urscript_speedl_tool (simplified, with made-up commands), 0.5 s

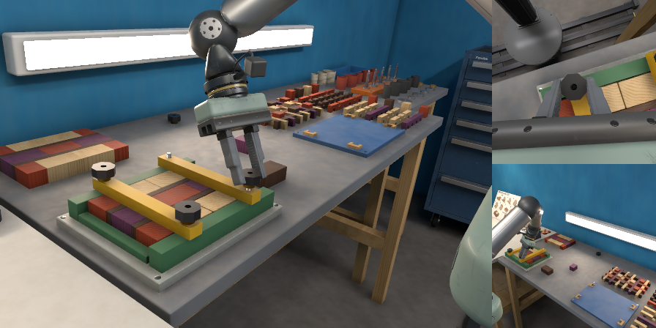R 24 263 595, 31 87 -38, -77 0 -64, 32. Base. Camera 351, 3 38 92, 100 -7 0

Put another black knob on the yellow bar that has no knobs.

speedl(in_tool([-0.001, -0.002, 0.006, -0.41, 0.00, 0.72]), a=5)
rq_move(254)
set_base([0.000, 0.000, 0.000])
